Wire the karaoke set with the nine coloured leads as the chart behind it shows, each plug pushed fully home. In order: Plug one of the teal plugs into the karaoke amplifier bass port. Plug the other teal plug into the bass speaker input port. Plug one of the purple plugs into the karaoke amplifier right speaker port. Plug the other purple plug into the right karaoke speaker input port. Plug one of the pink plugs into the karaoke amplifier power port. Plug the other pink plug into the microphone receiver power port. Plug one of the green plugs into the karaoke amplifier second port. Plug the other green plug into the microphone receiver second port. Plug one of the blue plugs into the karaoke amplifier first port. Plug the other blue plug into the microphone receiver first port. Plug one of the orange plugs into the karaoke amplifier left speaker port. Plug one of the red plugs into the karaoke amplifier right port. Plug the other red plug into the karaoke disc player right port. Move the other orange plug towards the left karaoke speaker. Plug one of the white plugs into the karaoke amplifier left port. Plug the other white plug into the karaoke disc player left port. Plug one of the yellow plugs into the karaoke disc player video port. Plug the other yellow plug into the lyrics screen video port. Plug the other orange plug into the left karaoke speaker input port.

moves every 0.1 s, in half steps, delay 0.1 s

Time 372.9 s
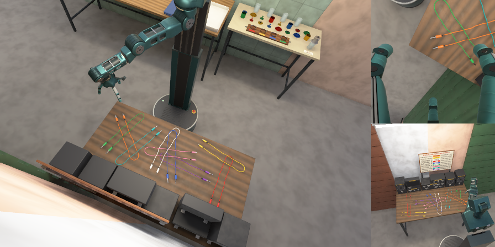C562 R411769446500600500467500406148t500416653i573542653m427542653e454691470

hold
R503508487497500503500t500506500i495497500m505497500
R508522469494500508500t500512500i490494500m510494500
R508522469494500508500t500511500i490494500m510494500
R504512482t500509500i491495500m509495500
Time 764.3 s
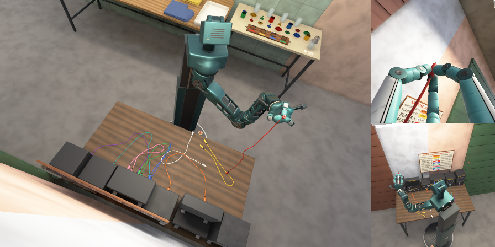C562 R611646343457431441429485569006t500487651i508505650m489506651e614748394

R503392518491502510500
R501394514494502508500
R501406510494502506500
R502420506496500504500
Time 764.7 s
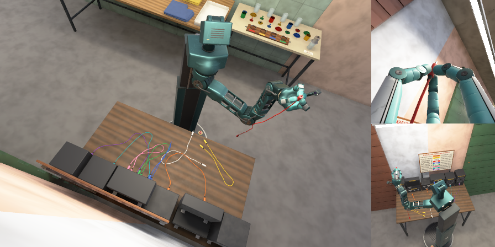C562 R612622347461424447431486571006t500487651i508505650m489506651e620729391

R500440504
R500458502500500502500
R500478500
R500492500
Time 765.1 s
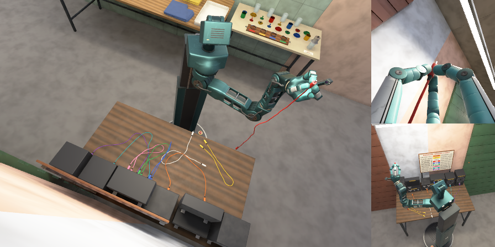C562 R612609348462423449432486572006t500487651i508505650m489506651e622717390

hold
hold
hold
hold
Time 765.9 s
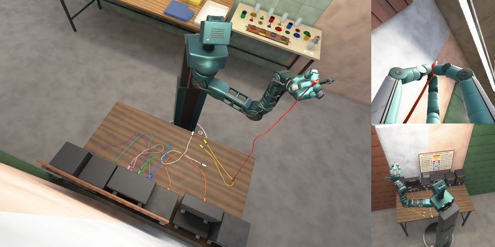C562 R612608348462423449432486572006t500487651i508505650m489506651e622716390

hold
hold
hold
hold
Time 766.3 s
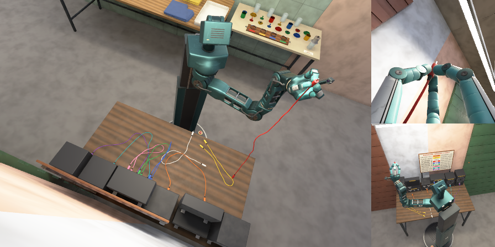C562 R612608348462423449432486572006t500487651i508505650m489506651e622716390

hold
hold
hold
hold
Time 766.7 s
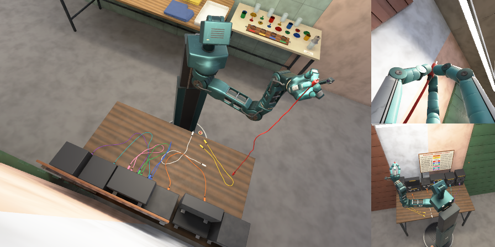C562 R612608348462423449432486572006t500487651i508505650m489506651e622716390

hold
hold
hold
hold
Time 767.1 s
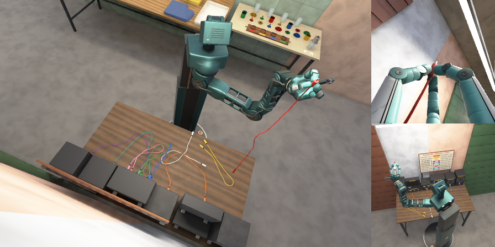C562 R612608348462423449432486572006t500487651i508505650m489506651e622716390

hold
hold
hold
hold
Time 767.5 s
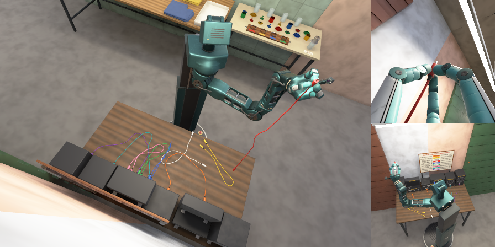C562 R612608348462423449432486572006t500487651i508505650m489506651e622716390

hold
hold
hold
hold
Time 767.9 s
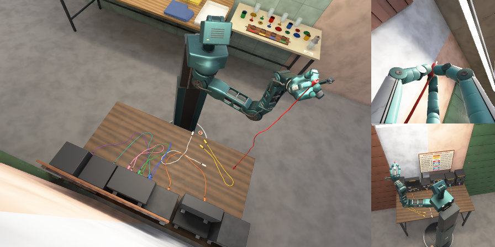C562 R612608348462423449432486572006t500487651i508505650m489506651e622716390

hold
hold
hold
hold
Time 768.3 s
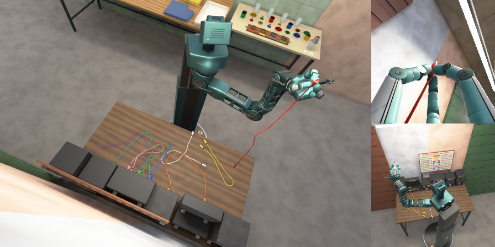C562 R612608348462423449432486572006t500487651i508505650m489506651e622716390

Ri485490489
Ri485490489
Ri485490489
Ri485490489
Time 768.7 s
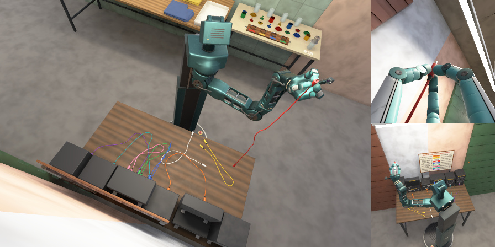C562 R612608348462423449432486572006t500487651i508505650m489506651e622716390

Ri485490489
Ri485490489
Ri485490489
Ri485490489
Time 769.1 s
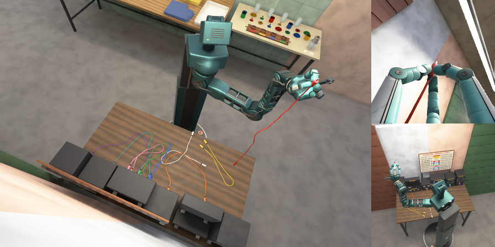C562 R612608348462423449432486572006t500487651i508505650m489506651e622716390

Ri485490489
Ri485490489
Ri485490489
Ri485490489
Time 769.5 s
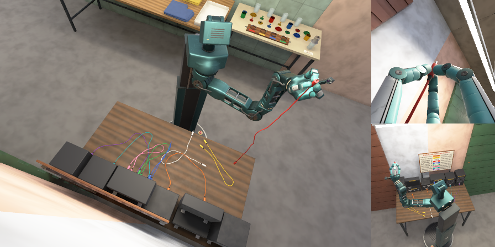C562 R612608348462423449432486572006t500487651i508505650m489506651e622716390

Ri485490489
Ri485490489
Ri485490489
Ri485490489
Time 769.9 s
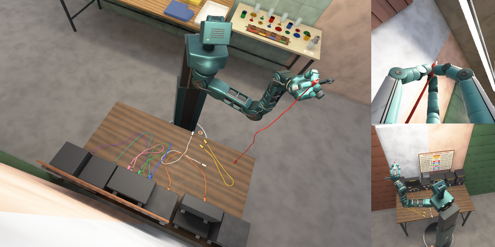C562 R612608348462423449432486572006t500487651i508505650m489506651e622716390

Ri485490489
Ri485490489
Ri485490489
Ri485490489
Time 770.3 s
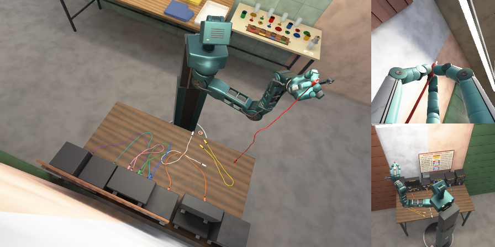C562 R612608348462423449432486572006t500487651i508505650m489506651e622716390

Ri485490489
Ri485490489
Ri485490489
Ri485489489
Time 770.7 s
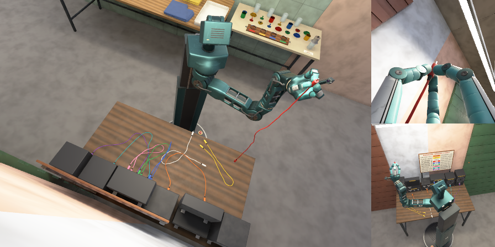C562 R612608348462423449432486572006t500487651i508505650m489506651e622716390

Ri485489489
Ri485489489
Ri485489489
Ri485489489
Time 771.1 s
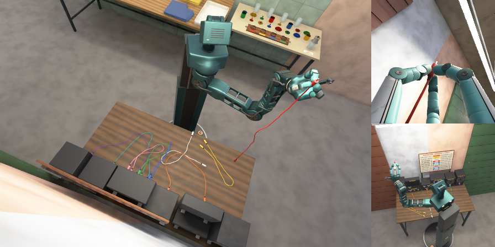C562 R612608348462423449432486572006t500487651i508505650m489506651e622716390

Ri485489489
Ri485489489
Ri485489489
Ri485489489
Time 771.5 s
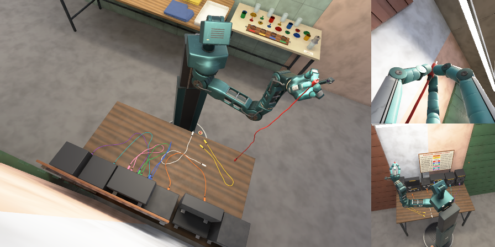C562 R612608348462423449432486572006t500487651i508505650m489506651e622716390

Ri485489489
Ri485489489
Ri485489489
Ri485489489
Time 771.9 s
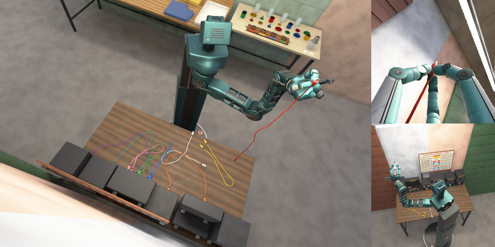C562 R612608348462423449432486572006t500487651i508505650m489506651e622716390

Ri485489489
Ri485489489
Ri485489489
Ri485489489
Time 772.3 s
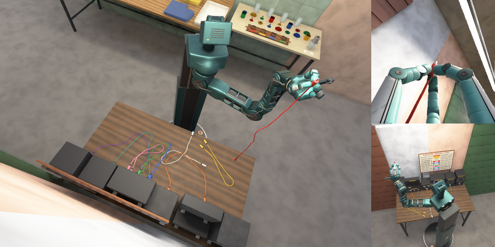C562 R612608348462423449432486572006t500487651i508505650m489506651e622716390

Ri485489489
R490504497500502500500i485489489
R471514488500506500500i485489489
R449524479502510500500i485489489
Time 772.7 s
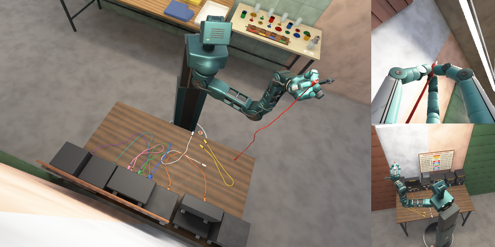C562 R611608348462423449432486572006t500487651i508505650m489506651e622716390

R429532472504514500500i485489489
R420538470504520500500i485489489
R418540468504522500500i485489489
R420540470506520500500i485489489
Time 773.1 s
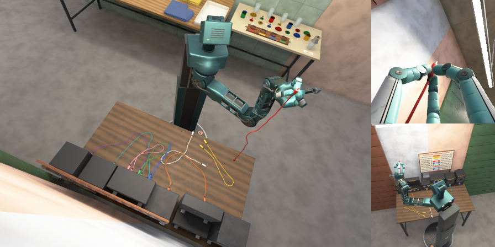C562 R598615343457423452440484579006t500487651i508505650m489506651e615722382

R420542470506520500500i485489489
R420542470504520498500i485489489
R420544470504520498500i485489489
R422546470504520500500i485489489
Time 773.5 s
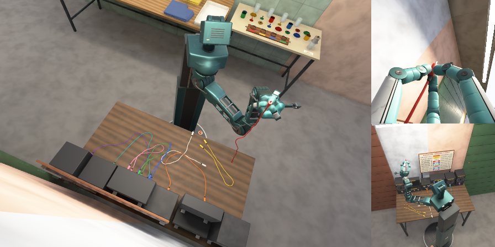C562 R580624336451425456453481586006t500487651i508505650m489506651e604730372

R424548470504520500500i485489489
R425552472504520500500i485489489
R429556474504518500500i485489489
R435562478504516498500i485489489
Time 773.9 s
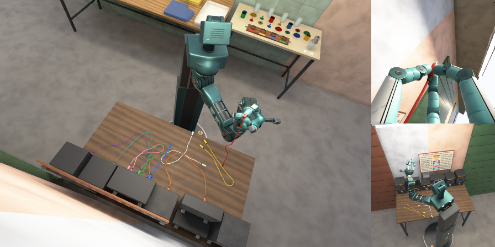C562 R563634330445426462466478592006t500487651i508505650m489506651e590739366

R445570485502516498500i485489489
R460570502500518500500i485489489
R484560529496526500500i485489489
R501548552494534500500i485489489
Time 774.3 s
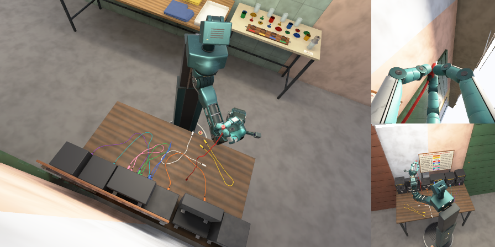C562 R551649327441426468478476595006t500487651i508505650m489506651e579753368

R511540559494538500500t500516491i483488487m520488486
R511540559492538502500t500518489i480486484m523486483
R509540559492538504500t500520488i478485482m525485481
R507542558494538504500i478485482m525485481
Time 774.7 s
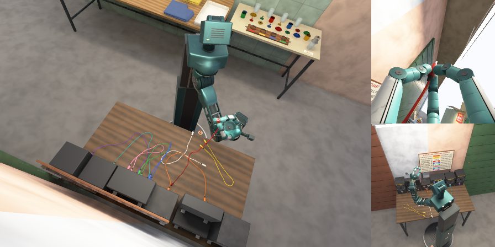C562 R552659339435425488504481598006t500488651i508505650m489506651e582763377

R507548560496534502500i478485482m525485481
R509556561498530500500i478485482m525485481
R509566561502528494500i478485482m525485481
R507574558507528490500i478485482m525485481
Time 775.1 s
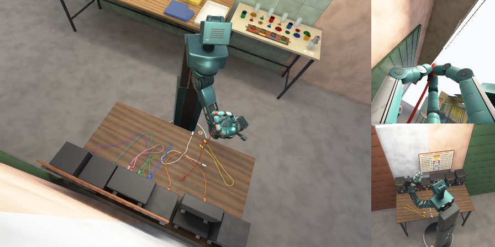C562 R553671354436423507531483594006t500488651i508504650m489506651e582775389

R505576556509526490500i478485482m525485481
R503578554509524490500i478485482m525485481
R503578554511524491500i478485482m525485481
R505578556510526493500i478485482m525485481
